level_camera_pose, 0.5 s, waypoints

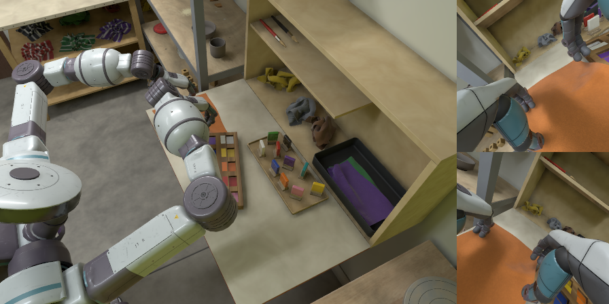R -125 1016 912, 1 100 0, 89 -1 46, 62, tips 21 17 153, 30 99 154, 5 99 155. L -207 1067 1083, 0 100 1, -92 1 -40, 62, tips 22 -16 153, 30 -99 154, 6 -99 155. Base. Camera 1088, 0 80 61, 100 0 0
R469754478501600500589499546062t500500500i500500500m500500500 L448767521500600501408501460062t500500500i500500500m500500500 B500500500

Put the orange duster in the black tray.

R467756483501600500589499546062i500499500m501500500 L446767525500600501408500460062i500501500m499500500
